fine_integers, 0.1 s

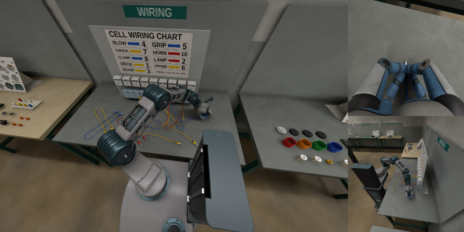R -239 -515 32, -58 -17 -80, 34 84 -43, 6, tips 0 -10 154, 7 0 153, 0 15 155, -15 0 155. Base. Head -83 52. Camera -51 88 737, 7 -62 -78, -99 -12 0
-23934,-51539,3212,-6267,-24763,4372,582,0,-1022,15377,669,0,15301,0,1461,15550,-1517,0,15540,0,0,0,-14501,9015

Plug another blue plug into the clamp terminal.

-23836,-51543,5599,-6161,-24799,4403,0,0,545,14365,-1728,0,13496,0,-1508,13527,1427,0,13547,-8,-8,-2,-14499,9015
